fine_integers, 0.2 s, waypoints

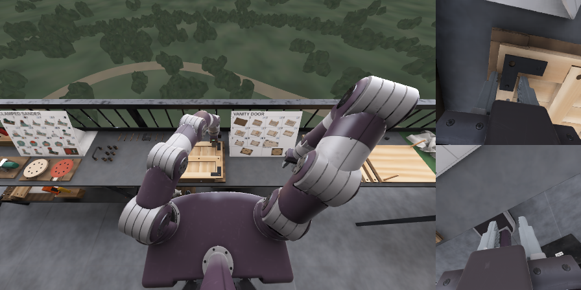R 302 -367 195, 1 -1 -100, -34 -94 0, 34. L 544 7 50, 0 0 -100, -100 3 0, 34. Base. Camera 12 -4 870, 53 -1 -85, -3 -100 0
30152,-36662,19499,30895,-5386,203,3401,54385,747,4970,-21861,22546,3,3401,0,0,0

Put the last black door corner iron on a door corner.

30156,-36650,19506,30891,-5386,202,3401,54389,664,5766,-21862,22546,6,3400,0,-22,0
